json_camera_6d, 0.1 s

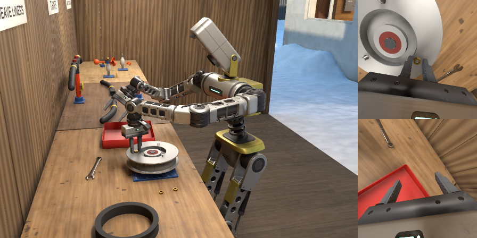R -352 -27 1818, -61 79 -12, -80 -60 7, 88. L -194 139 1538, 0 94 34, -85 18 -50, 25. Base. Camera 753, 0 -94 -33
{"right": {"position": [-0.352, -0.027, 1.818], "rotation": [0.017, -0.133, -0.991, -0.796, -0.602, 0.067], "gripper": 0.088}, "left": {"position": [-0.194, 0.139, 1.538], "rotation": [0.533, 0.290, -0.795, -0.846, 0.177, -0.502], "gripper": 0.025}, "base": [0.000, 0.000, 0.000]}

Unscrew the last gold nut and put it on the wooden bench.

{"right": {"position": [-0.352, -0.027, 1.818], "rotation": [0.017, -0.133, -0.991, -0.796, -0.602, 0.067], "gripper": 0.088}, "left": {"position": [-0.195, 0.139, 1.538], "rotation": [0.082, 0.338, -0.937, -0.997, 0.025, -0.078], "gripper": 0.025}, "base": [0.000, 0.000, 0.000]}
